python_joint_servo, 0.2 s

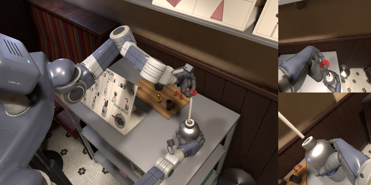R joints -11 28 -41 56 16 -2 81, 550 205 973, 11 95 -30, 99 -11 1, 90, tips 16 -10 123, 22 95 125, 5 95 126, -12 95 122, -27 91 108. L joints 42 101 -77 103 58 -102 128, 549 203 1257, 41 -20 -89, -43 -90 0, 3, tips 18 -33 106, 18 -58 109, 7 -45 64, -10 -43 57, -22 -41 52. Torso joints 716. Base. Camera 401 -404 1902, -7 70 -71, 99 -1 -11
right.servo_j([-0.197, 0.483, -0.714, 0.982, 0.274, -0.036, 1.413])
right.gripper.move(0.090)
right.move_thumb(0.016, -0.010, 0.123)
right.move_index(0.022, 0.095, 0.125)
right.move_middle(0.005, 0.095, 0.126)
right.move_ring(-0.012, 0.095, 0.122)
right.move_little(-0.027, 0.091, 0.108)
left.servo_j([0.727, 1.757, -1.341, 1.798, 1.013, -1.779, 2.237])
left.gripper.move(0.003)
left.move_thumb(0.018, -0.033, 0.106)
left.move_index(0.018, -0.058, 0.109)
left.move_middle(0.007, -0.045, 0.064)
left.move_ring(-0.010, -0.043, 0.057)
left.move_little(-0.022, -0.041, 0.052)
torso.move(0.716)
base.move(0.000, 0.000, 0.000)

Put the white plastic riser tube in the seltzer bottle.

right.servo_j([-0.199, 0.484, -0.721, 0.962, 0.280, -0.031, 1.417])
right.gripper.move(0.075)
right.move_thumb(0.011, 0.034, 0.125)
right.move_index(0.021, 0.073, 0.125)
right.move_middle(0.005, 0.074, 0.124)
right.move_ring(-0.012, 0.087, 0.123)
right.move_little(-0.027, 0.087, 0.109)
left.servo_j([0.726, 1.757, -1.347, 1.800, 1.005, -1.779, 2.238])
left.gripper.move(0.000)
left.move_thumb(0.018, -0.035, 0.105)
left.move_index(0.019, -0.051, 0.105)
left.move_ring(-0.010, -0.042, 0.057)
left.move_little(-0.021, -0.041, 0.052)
